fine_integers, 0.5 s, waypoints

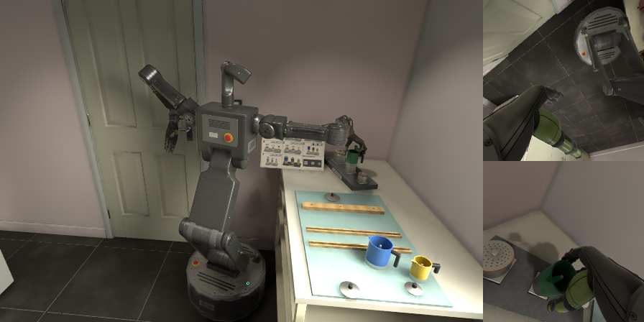R 415 -619 145, 1 1 -100, 47 -88 -1, 83, tips 15 -2 124, 24 96 125, 6 96 125, -10 41 63, -21 38 58. L 25 379 162, -88 -37 -30, -21 -25 94, 96, tips 15 12 123, 21 -106 124, 4 -106 125, -13 -107 122, -28 -104 102. Base. Camera -1232 -643 785, 83 37 -42, 42 -91 2
41493,-61907,14457,-30402,-7536,-169,8264,1489,-195,12442,2387,9562,12527,642,9577,12531,-1005,4088,6282,-2140,3802,5756,2475,37893,16176,17232,-9662,-8975,9600,1504,1199,12308,2110,-10567,12423,401,-10621,12530,-1255,-10690,12154,-2815,-10437,10222,0,0,0

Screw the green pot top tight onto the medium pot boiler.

41500,-61825,17334,-30307,-8069,-48,8269,1502,-211,12441,2385,9568,12523,638,9569,12529,-1002,3987,6571,-2091,3837,5876,2469,37898,16173,17235,-9658,-8980,9600,1503,1199,12309,2110,-10565,12424,402,-10619,12530,-1255,-10692,12154,-2815,-10436,10223,-17,-5,-2
